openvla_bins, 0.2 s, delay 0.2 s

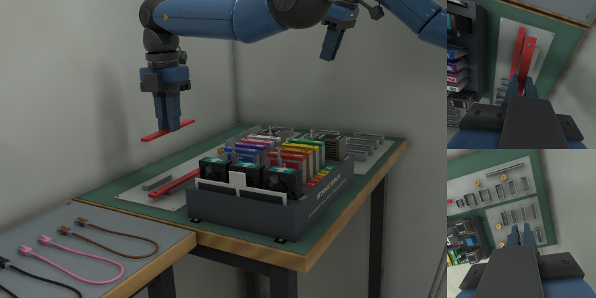R 264 -238 1118, -20 86 47, 60 -27 75, 13. L -115 -52 942, 6 95 30, -87 -10 49, 17. Base. Camera 352, -7 -95 -29

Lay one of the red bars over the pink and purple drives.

128 128 128 128 128 128 35 161 129 114 129 128 129 0 128 128 128
